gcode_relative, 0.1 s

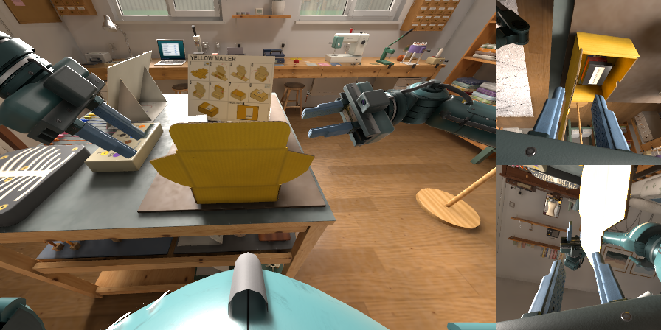R 402 -123 257, -13 98 -13, -86 -17 -47, 33. L 356 206 245, 21 -49 -85, 98 5 21, 33. Base. Head 0 42. Camera 113 0 408, 74 0 -67, 0 -100 0

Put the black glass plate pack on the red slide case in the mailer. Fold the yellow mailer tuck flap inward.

T1 G91 G1 X-9.0 Y0.3 Z-1.3 A1.6 B4.3 C-1.7 S32.6
